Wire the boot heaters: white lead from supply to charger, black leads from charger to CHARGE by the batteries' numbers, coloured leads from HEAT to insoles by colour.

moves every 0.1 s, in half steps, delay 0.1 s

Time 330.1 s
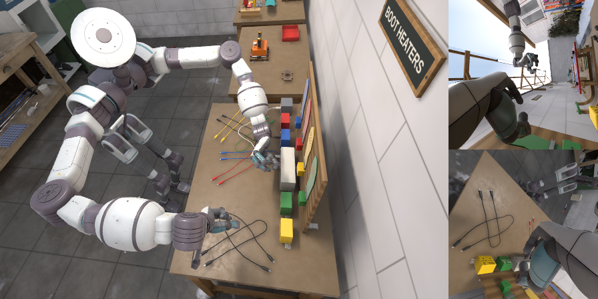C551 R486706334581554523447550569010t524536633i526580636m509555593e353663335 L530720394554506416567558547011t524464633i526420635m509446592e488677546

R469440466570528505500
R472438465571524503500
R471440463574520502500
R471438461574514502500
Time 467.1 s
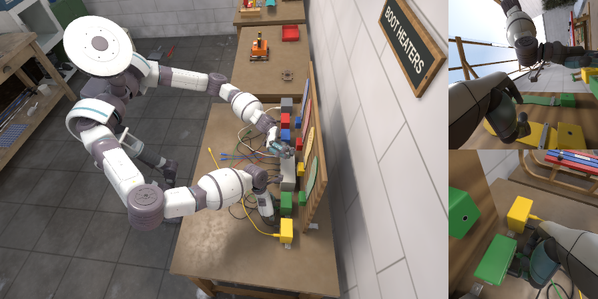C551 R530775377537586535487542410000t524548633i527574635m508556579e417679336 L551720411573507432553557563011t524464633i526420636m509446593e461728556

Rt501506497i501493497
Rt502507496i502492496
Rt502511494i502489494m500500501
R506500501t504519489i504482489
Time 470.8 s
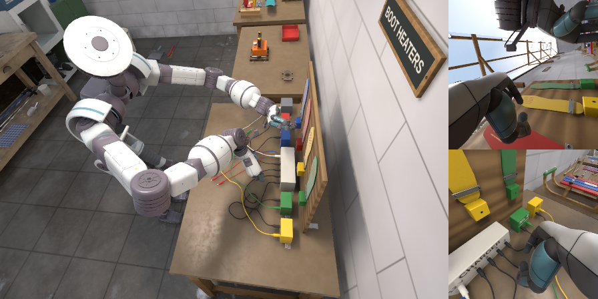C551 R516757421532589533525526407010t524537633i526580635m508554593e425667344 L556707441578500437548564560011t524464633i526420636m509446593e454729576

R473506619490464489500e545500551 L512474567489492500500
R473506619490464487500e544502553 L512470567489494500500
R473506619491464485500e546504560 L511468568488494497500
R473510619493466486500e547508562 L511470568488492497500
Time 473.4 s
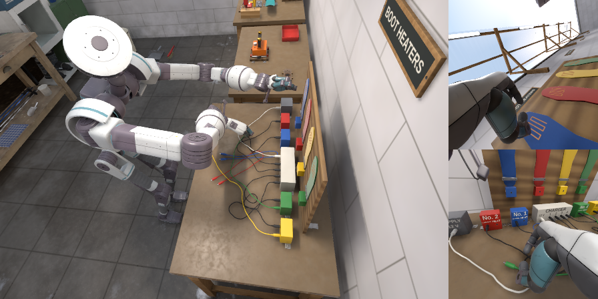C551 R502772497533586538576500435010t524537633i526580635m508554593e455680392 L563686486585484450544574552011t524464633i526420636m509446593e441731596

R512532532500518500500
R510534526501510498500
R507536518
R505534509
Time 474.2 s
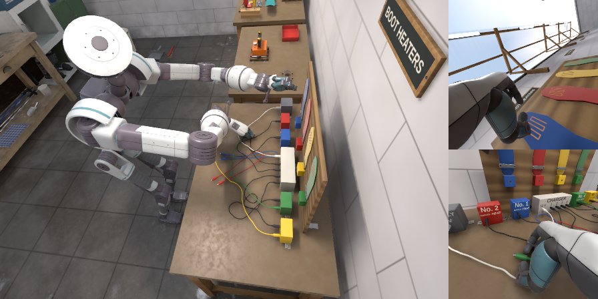C551 R505783505537586536568501427010t524537632i526580635m508554593e458690404 L563686486585484450544574552011t524464633i526420636m509446593e441731596

hold
hold
Rt500502501i500497500
Rt500504501i500495500
hold
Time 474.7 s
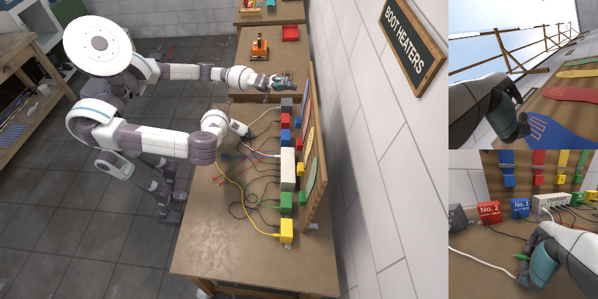C551 R505783505537586536569501427009t524538632i526579635m508554593e458690403 L563686486585484450544574552011t524464633i526420636m509446593e441731596

Ri501495500
Ri501495500
Rt500503500
Ri500495500
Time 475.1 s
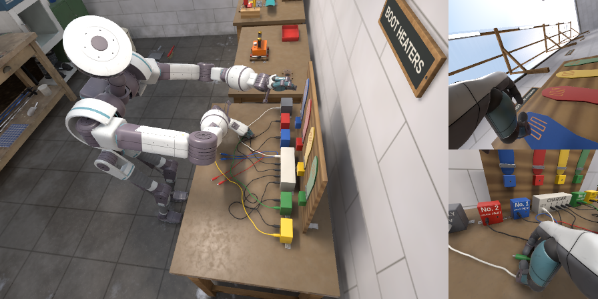C551 R505783505537586536569501427003t525540633i527573635m508554593e458690404 L563686486585484450544574552011t524464633i526420636m509446593e441731596

Rt499504500i500495500
Ri500495500
Rt499502499i500498499
Rt500507497i501494496m500500497
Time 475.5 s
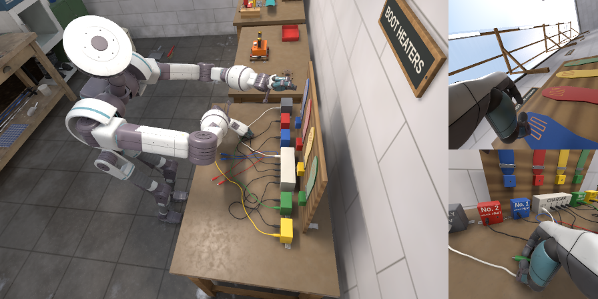C551 R505783505537586536568501427000t525541633i527569636m508554593e458690404 L563686486585484450544574552011t524464633i526420636m509446593e441731596

Rt501512495i502489494m500499496
R503500499t501513495i502488494
R503490499m500500496
R503476499t501513495m500500496
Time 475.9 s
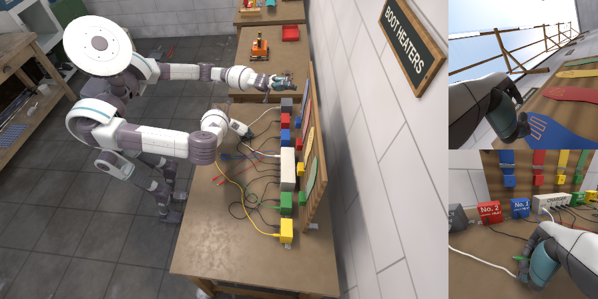C551 R505783505537586536568501427000t525542633i527568635m509554589e458690404 L563686486585484450544574552011t524464633i526420636m509446593e441731596

R501460498t501509496i502492495m500500496
R500454500t500506497i501495497m500500496
R500458500m500500496e502466496
R500470500m500500496
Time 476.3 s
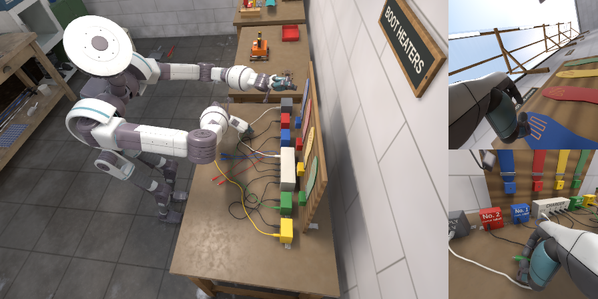C551 R505775505537586536568501427000t525542633i527569635m509554584e458686402 L563686486585484450544574552011t524464633i526420636m509446593e441731596

R500486500m500500496
hold
Rt501506498m500501498
hold
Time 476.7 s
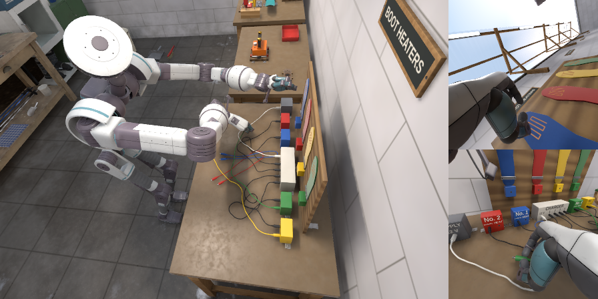C551 R505773505537586535568501427000t524542633i527569635m509554579e458683402 L563686486585484450544574552011t524464633i526420636m509446593e441731596

hold
hold
R499478487 L499504493
R499452469 L498506484
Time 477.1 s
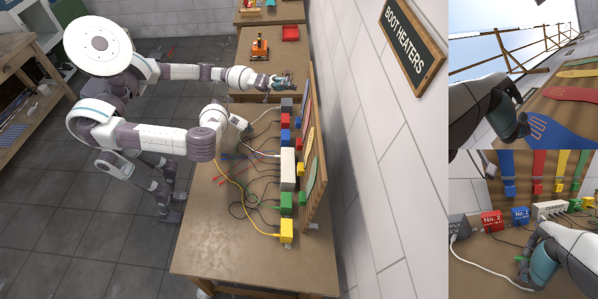C551 R505772504537586535568501427000t524542633i527569635m509555579e458683402 L563686486585484450544574552011t524464633i526420636m509446593e441731596

R497418444t501506497i501494497m500501500 L496508470
R492400429501502503500 L494510460
R492386420501506503500 L492514455
R488386418503512503500t501508496i502493496 L493514457
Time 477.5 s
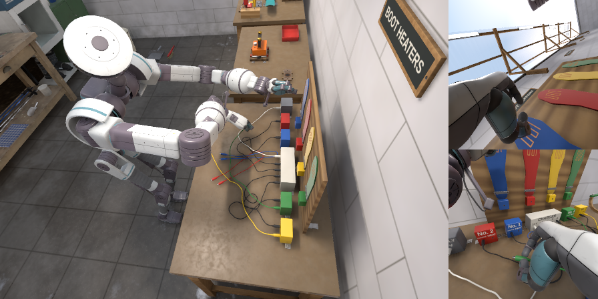C551 R504755493537586535568501426000t524542633i527569635m509556579e455673391 L562688479585484450544574551011t524464633i526420636m509446593e442733593

R483388416503516503500t501509496i502492496e456428417 L495514458
R479390414504518500500t501510496i502490495e452432422 L495514458
R476392412506522496500t501511495i501489494e449438427 L493512457
R470398410507526494500t501513494i501488493 L493514457
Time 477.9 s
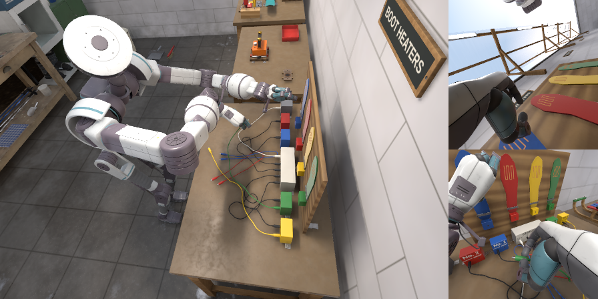C551 R500732476541585534559504420000t525543633i528568636m509556579e446659374 L561691471585485450544574552011t524464633i526420636m509446593e444737586

R466400408508528492500i502488493 L495512458
R461404406509530491500 L495512458
R459408405511530490500 L495512458
R459412401515532491500e426470425 L494512456
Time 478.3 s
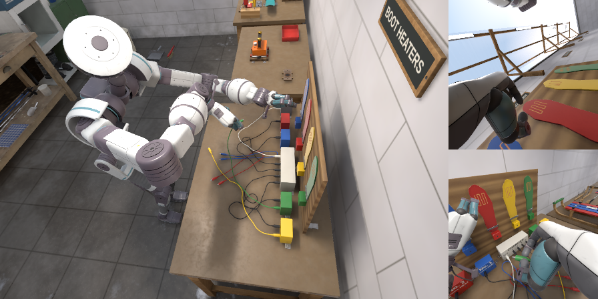C551 R493712456552580531543506410000t524543633i527568636m509556579e434650358 L560694462585485450544574552011t524464633i526420636m509446593e445741580

R461418395516532494500e419476422 L493514457
R463422392518532495500e411482421 L493512457
R469432388519532497500 L495512458
R476442382519530497500 L494514456
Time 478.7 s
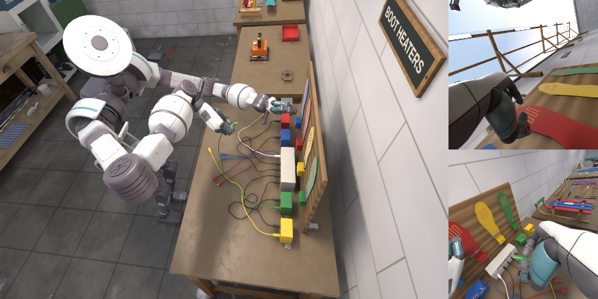C551 R486695435563573528523516404000t524543633i527568636m509556579e418645342 L559696453585485450544574552011t524464633i526420636m509446593e445744574

R489458377520528500500 L495514456
R503472375519526502500t501511495i502490494e401526432 L495512456
R521492378517524501500t501507497i501493496m500500499e413530444 L495514458
R539512384515522500500t501505497i501495497e432536456 L493514457e505510469
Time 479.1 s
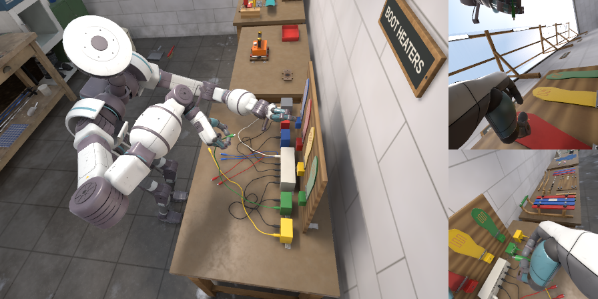C551 R485687410567569525505530405000t524543633i527568636m509556579e397649326 L557699444585485450544574552011t524464633i526420636m509446593e446747566

R555536391513520501500t501506497i501494497e456540472 L495514458
R567550399513520501500t501507497i501493496e472540479 L496512459
R577566412512516503500t501509496i502492495m500500501e491532490 L497514462
R582576420510512507500t501510496i502491495 L496510465
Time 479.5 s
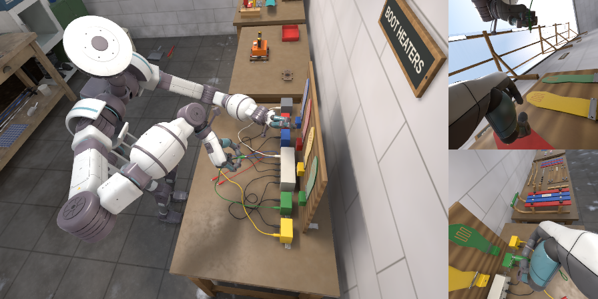C551 R497694388570568523491539409000t525542633i527568635m509556578e387657319 L556702436585485450544574552011t524464633i526420636m509446593e447749560

R585586437507508510500t501511495i502489494 L495506476
R586596451505506513500t502513494i502488493 L498508486
R586602468502504516500 L501504494
R586606479501502518500e574522535
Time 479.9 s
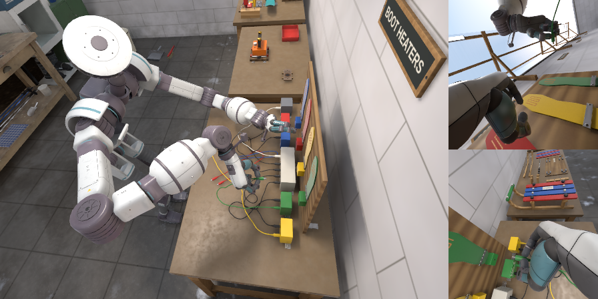C551 R514712375565572523483543412000t525543633i527568635m509556579e391663320 L556703431585485450544574552011t524464633i526420636m509446593e447751555

R586612488501500518500e580522542
R586610494502500516500e582526547
R580604498501500512500
R570592500
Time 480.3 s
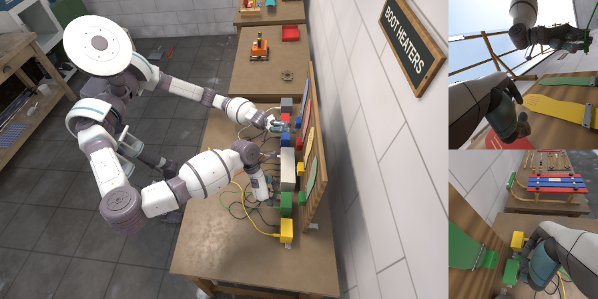C551 R531734372555580524478542412000t525543633i527568635m509556579e407668328 L556703431585485450543574552011t524464633i526420636m509446593e447751555

R552566501499500502500
R534540502
R514516502
Rt501511495i502490494
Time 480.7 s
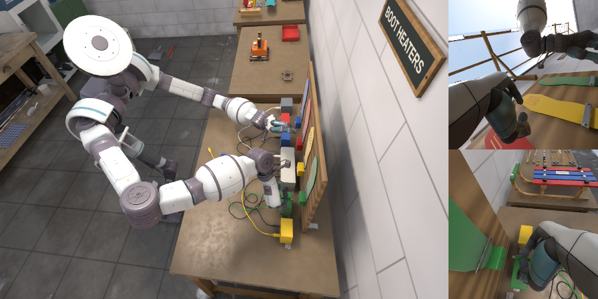C551 R541746372554581524477542412000t525543633i527568635m509556579e416673335 L556703431585485450543574552011t524464633i526420636m509446593e447751555

R499500502t500507497i501493497m500500499
Rt500505497i501495497
hold
R502500501
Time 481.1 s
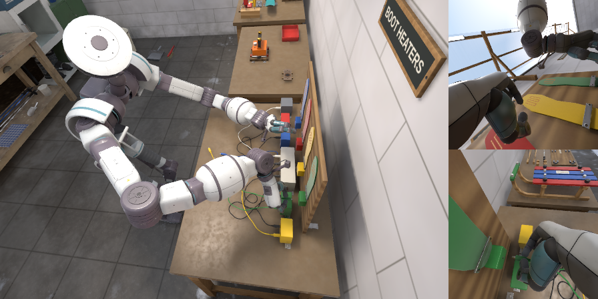C551 R541746372554581524477542412000t524542633i527569636m509556578e417674335 L556703431585485450544574552011t524464633i526420636m509446593e447750555

Rt501506498
L500498500
hold
hold
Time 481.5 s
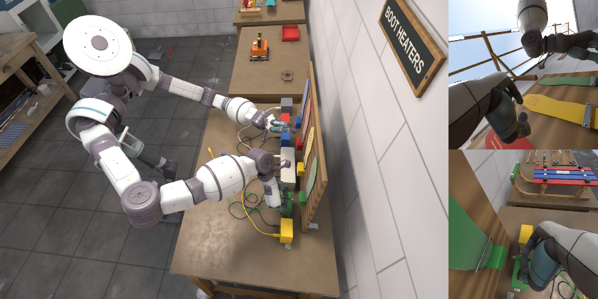C551 R541746372554581524477542412000t524542633i527569635m509556578e417674336 L556703431585485450544574552011t524464633i526420636m509446593e447750555

hold
R509498504501498503500
R516496507502496505500
R519498506
R519500502499498502500
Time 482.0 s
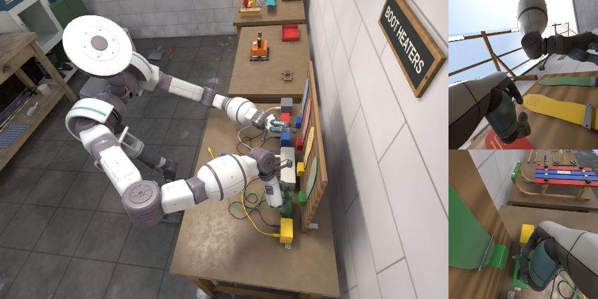C551 R542746373552581525477542412000t524542633i527569635m509556578e418674337 L556703431585485450544574552011t524464633i526420636m509446593e447750555

R516500498
R514498498
R512500497
R512500499
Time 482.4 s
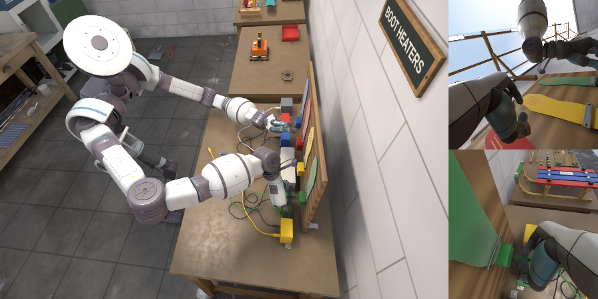C551 R546746373551582526478542412000t524542633i527569635m509556578e421674339 L556703431585485450543574552011t524464633i526420636m509446593e447750555

hold
R504500500t501506497i501494497m500500501
Rt501507497i501492497
Rt502509496i502491496
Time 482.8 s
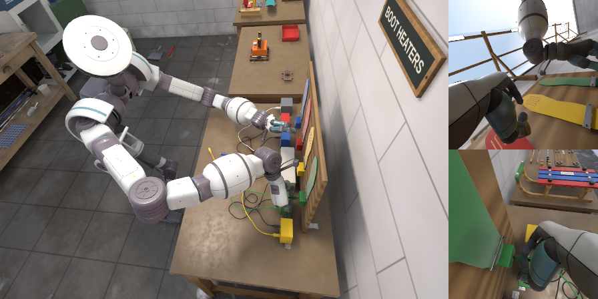C551 R547746373551582526478542412000t524543633i527569635m509556578e422674340 L556703431585485450544574552011t524464633i526420636m509446593e447750555

Rt502512494i502488493
R507500499t503520490i504481488m500500501
R512500499t505527484i506475482
R514500498
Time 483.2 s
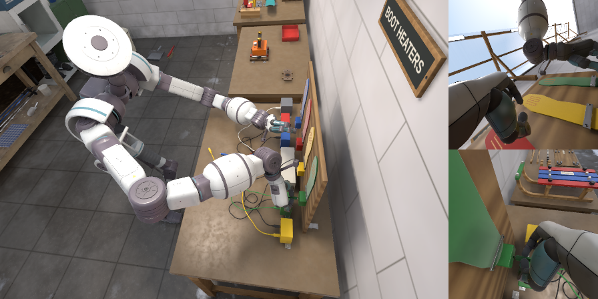C551 R547746373552582526478542412000t524543633i527569636m509556579e422674340 L556703431585485450544574552011t524464633i526420636m509446593e447750555

R517500497t505528484i506474481
R519500497m500500499
R521500496t506527484
hold
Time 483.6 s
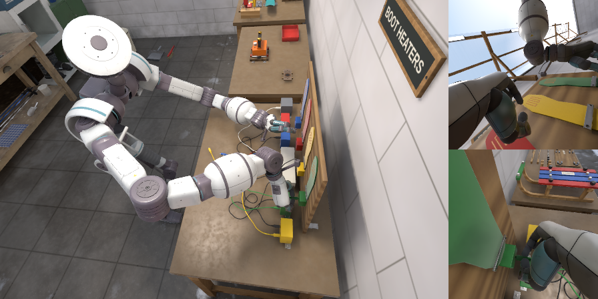C551 R548746373552582525478541412000t522544633i527569636m509556579e423675341 L555703431585485450544574552011t524464633i526420636m509446593e447750555

hold
hold
hold
hold
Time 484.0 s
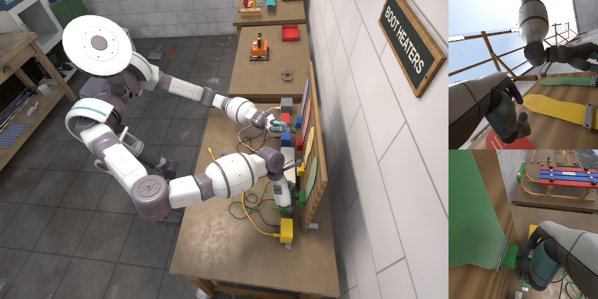C551 R549746372552582525478541412000t522544633i527569636m509556579e423675341 L555703431585485450544574552011t524464633i526420636m509446593e447750555

R504502500
R500502500
R498502499
hold
hold
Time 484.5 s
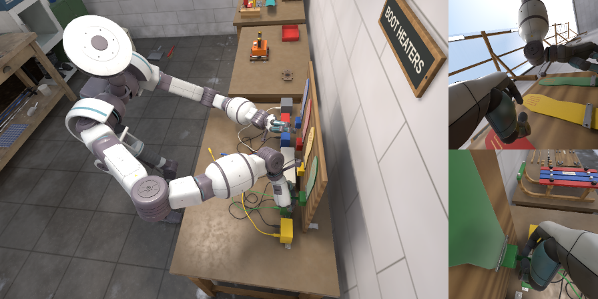C551 R549746373552582526478542412000t522544633i527569636m509556579e423675341 L556703431585485450544574552011t524464633i526420636m509446593e447750555

R504500500t504521488i504479486
R507500499t501507497i501492496
R506494496t500499500i499500500e503490503
R503488493i500501500
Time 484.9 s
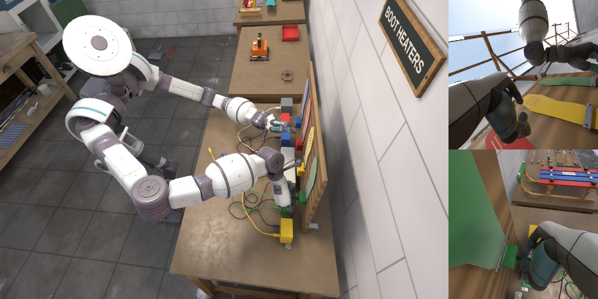C551 R549746372551582526478541412000t522544633i527569636m509556579e423675341 L556703431585485450544574552011t524464633i526420636m509446593e447750555

R500476489t501499500
R492468488t500499500i500501499
R478460495501496498500t501497500i500504500m500499503
R463462510506492496500t501494500i499508499m500499507
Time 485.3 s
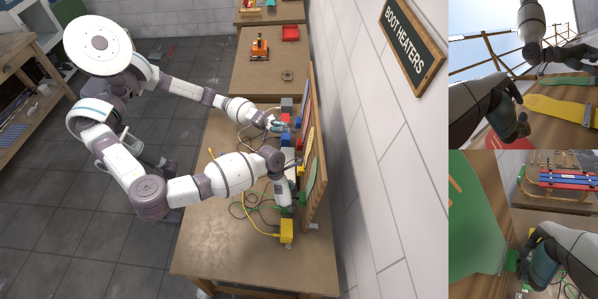C551 R549741370552582526478542412000t522543633i527571636m509556579e422672340 L556703431585485450544574552011t524464633i526420636m509446593e447750555

R438470536520494494500t502492500i499509499m500500507
R420480556537500495500t501495500m500500508
R417494564554514496500m500500507e426518445
R427500561564526498500t500501500m500499506e428526450
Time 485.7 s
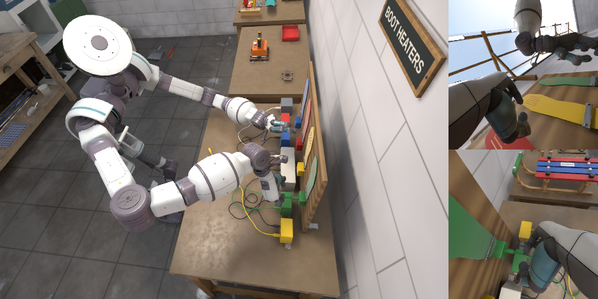C551 R536735379554574540481557420011t524536633i526580635m509555588e412671332 L556703431585485450544574552011t524464633i526420636m509446593e447750555

R438506556569532502500e438532462
R446506553572536506500m500500502e439534464
R449508550570540509500e447530472
R448516547568542515500e448538475
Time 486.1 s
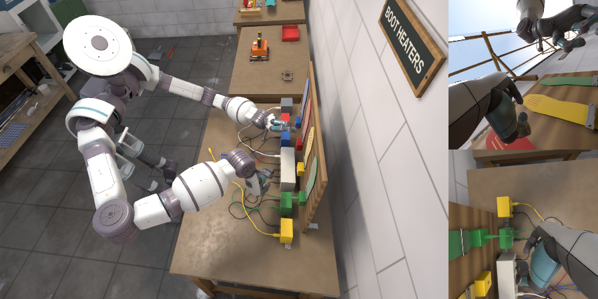C551 R524735391566551555466586461010t524536633i526580635m509554592e398677323 L556703431585485450544574552011t524464633i526420636m509446593e447750555

R455504546567542517500e451528478
R454512545567542521500e453526479
R456512544564544524500
R459510543562544528500
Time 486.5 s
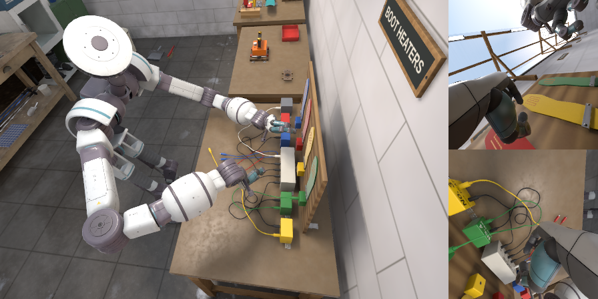C551 R515736400577535553451586515010t524537633i526580635m509554593e388683318 L556704431585485450543574552011t524464633i526420636m509446593e447751555

R460510541560544531500
R458512540560544533500
R461512539559544535500
R461512539558544537500
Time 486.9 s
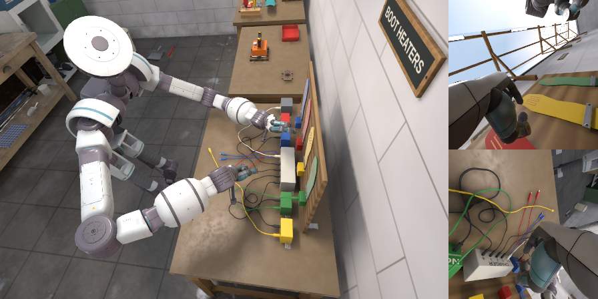C551 R507738408585533541447558562010t524537633i526580635m509554593e381687315 L556703431585485450544574552011t524464633i526420636m509446593e447751555

R462512540556544540500
R462512540554542541500
R463514538553542543500
R463516538552542545500e483496494
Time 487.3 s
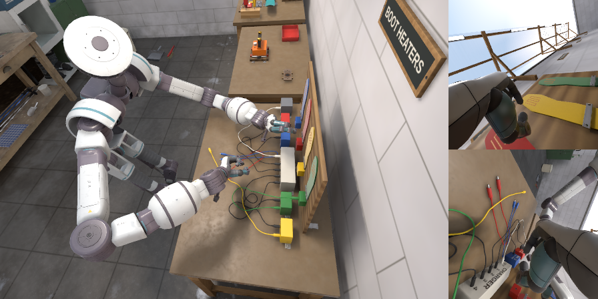C551 R499740415585544529461514591010t524537633i526580635m509554593e375690314 L556703431585485450544574552011t524464633i526420636m509446593e447751555

R462514540549542548500e492494499
R463512538546540549500e495488498
R461516538546538549500e499478497
R464516537544538548500e509464500
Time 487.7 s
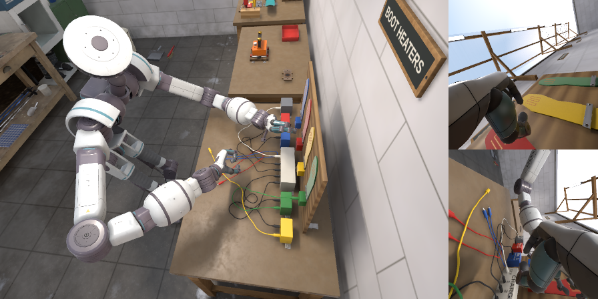C551 R491744423574563524492473596010t524537633i526580635m509554593e373689313 L556703431585485450544574552011t524464633i526420636m509446593e447751555

R467514534537534545500e520454504
R471512531529528539500
R474512528525526537500
R467516534529528543500
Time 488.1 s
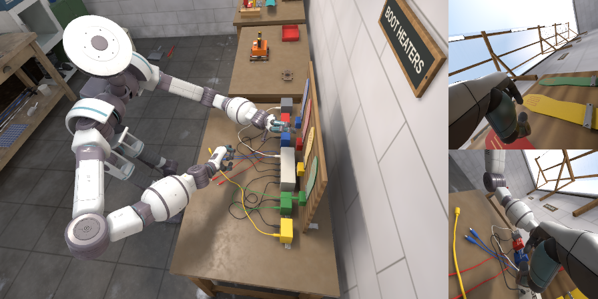C551 R484748430558577526525452584010t524537633i526580635m509554593e376680313 L556703431585485450544574552011t524464633i526420636m509446593e447750555

R463518538532534551500
R456522544533536559500e546446519
R455524546531538562500
R454526549527538562500e554466526
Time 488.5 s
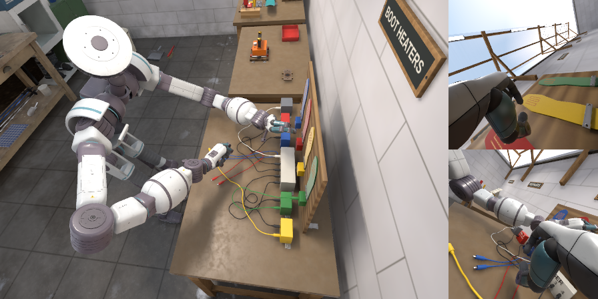C551 R475753438534587535562451562010t524537633i526580635m509554593e383670316 L556703431585485450544574552011t524464633i526420636m509446593e447751555

R450530554522536563500e551484523
R443536560520532564500e553502524
R439542567516528562500e558518526
R439550569508516550500e558542528
